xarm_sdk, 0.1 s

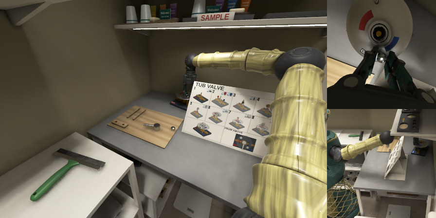R 749 -616 121, 0 0 -100, -75 -66 0, 28. Base. Head -30 31. Camera 128 -47 495, 74 -43 -52, -51 -86 0
arm.set_servo_cartesian([749.0, -616.3, 120.8, 179.9, 0.1, -48.6])
arm.set_gripper_position(214)
base.move(0.0, 0.0, 0.0)
head.move(-30.4, 31.0)

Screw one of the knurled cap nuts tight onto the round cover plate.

arm.set_servo_cartesian([748.8, -616.2, 123.9, 179.8, -0.2, -41.2])
